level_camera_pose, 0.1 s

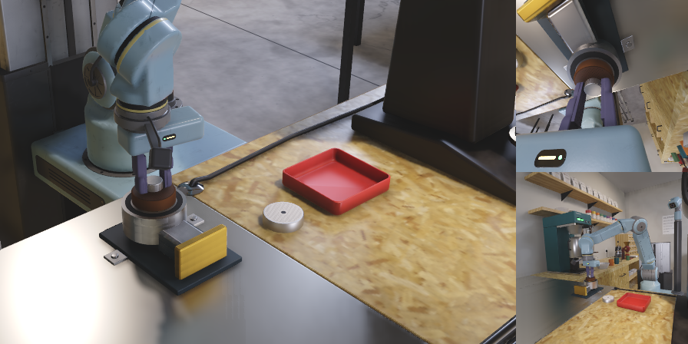R -131 582 954, -1 100 0, -85 0 -53, 23. Camera 1597, 1 51 86, 100 -3 0
R467645488499600500415500447023

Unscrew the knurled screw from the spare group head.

R468645488500600500446500416013
